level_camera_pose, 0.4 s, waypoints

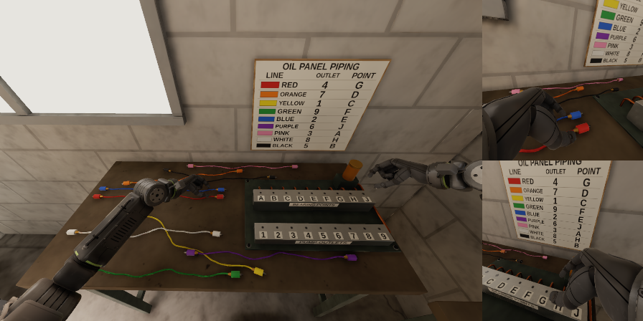R 395 389 345, -60 80 7, 7 -3 100, 16, tips 13 19 105, 13 59 105, 5 37 63, -8 34 56, -18 33 50. L -128 519 408, 70 72 0, 0 0 -100, 17, tips 13 -19 104, 13 -60 105, 5 -37 62, -8 -34 56, -18 -33 50. Base. Head 0 42. Camera 571, 0 67 74, 100 0 0
R599597336440580507507497600016t500500500i500500500m500500500r500500500l500500500 L468630352570572500500500400017t500500500i500500500m500500500r500500500l500500500 B500500500 E500500

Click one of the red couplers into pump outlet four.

R599597336440580506507497600016r500501500l500501500 L469631352570572500500500400016i500500499m500500499r500500499
